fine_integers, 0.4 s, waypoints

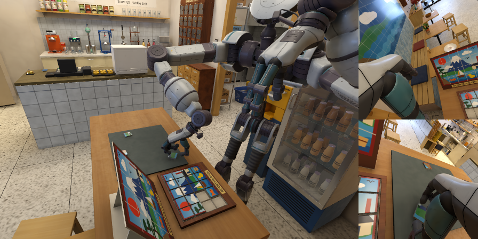R 562 -107 38, 0 0 -100, 65 -76 0, 29, tips 24 24 134, 25 92 135, 9 55 93. L 647 303 505, 0 0 -100, -100 0 0, 119, tips 22 14 152, 30 -130 154, 6 -130 154. Base. Camera 1091 474 666, -60 -65 -47, -75 66 5
56222,-10684,3787,-29497,-10800,-32,2867,2405,2436,13375,2451,9224,13524,867,5462,9299,64742,30298,50548,-22177,22221,30,11900,2154,1368,15190,2991,-12965,15358,581,-13014,15448,0,0,0

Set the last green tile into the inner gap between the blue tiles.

56018,-13324,3011,-29870,-9986,29,2893,2419,2390,13379,2414,9286,13516,870,5479,9229,64787,30422,50503,-22180,22218,47,11900,2154,1368,15190,2991,-12965,15358,581,-13014,15448,12,-3,0
